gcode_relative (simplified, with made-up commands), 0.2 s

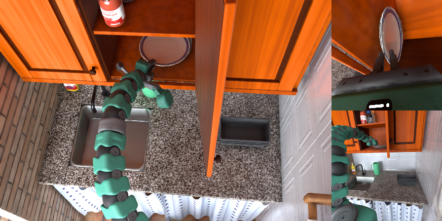R 790 18 538, 81 -29 -51, 47 -19 86, 16. Camera -39 -207 1844, 43 10 -90, 10 -99 -7

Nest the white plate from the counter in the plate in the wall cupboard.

G91 G1 X-2.9 Y1.4 Z2.0
